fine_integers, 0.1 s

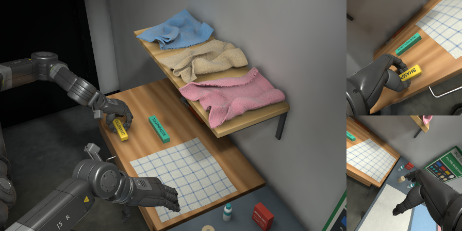R 381 -367 989, 0 0 -100, 100 0 0, 96, tips 15 -12 123, 21 106 124, 4 106 125, -13 107 122, -28 104 102. L 469 104 808, 0 0 -100, -100 0 0, 24, tips 15 -26 124, 24 -64 125, 6 -65 125, -10 -41 57, -21 -40 52. Base. Camera 207 -861 1771, 32 66 -68, 89 -45 -1
38054,-36663,98857,-22197,-22197,-3,9600,1495,-1203,12307,2111,10564,12424,395,10632,12533,-1254,10667,12163,-2815,10435,10224,46903,10389,80815,-22219,22209,30,2383,1519,-2596,12402,2359,-6432,12515,630,-6526,12480,-959,-4071,5708,-2134,-4005,5213,0,0,0

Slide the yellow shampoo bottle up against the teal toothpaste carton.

38041,-36675,98854,-22193,-22195,-7,9600,1492,-1200,12307,2112,10562,12425,393,10631,12533,-1256,10666,12164,-2816,10434,10224,48401,9153,81039,-22215,22213,46,886,1620,-3679,12120,2276,-5823,12342,594,-6142,12311,-1011,-4124,5646,-2133,-4100,5120,-6,-3,-1
